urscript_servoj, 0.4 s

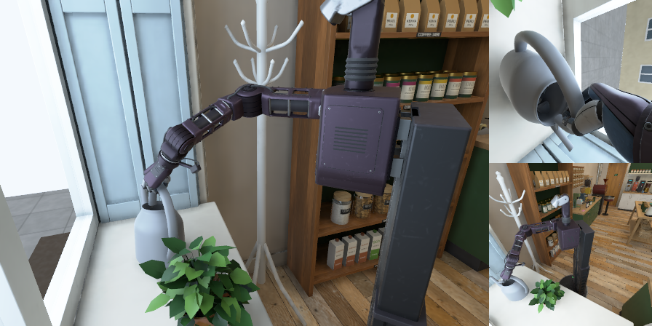R joints 94 -4 -109 73 63 -61 9, 574 115 254, 39 -50 -77, 43 84 -33, 0, tips 12 35 102, 17 41 104, 4 41 104, -11 58 101, -23 40 92. Torso joints 834. Camera -22 705 657, 43 -82 -37, -89 -45 -2
servoj([1.6339, -0.0639, -1.8993, 1.2658, 1.1026, -1.0633, 0.1497])
rq_move(255)
set_thumb([0.012, 0.035, 0.102])
set_index([0.017, 0.041, 0.104])
set_middle([0.004, 0.041, 0.104])
set_ring([-0.011, 0.058, 0.101])
set_little([-0.023, 0.040, 0.092])
set_torso([0.834])

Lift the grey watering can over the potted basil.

servoj([1.6158, -0.0808, -1.8730, 1.2589, 1.0616, -1.1248, 0.2196])
set_thumb([0.016, 0.056, 0.092])
set_index([0.016, 0.031, 0.099])
set_middle([0.004, 0.035, 0.101])
set_ring([-0.010, 0.048, 0.098])
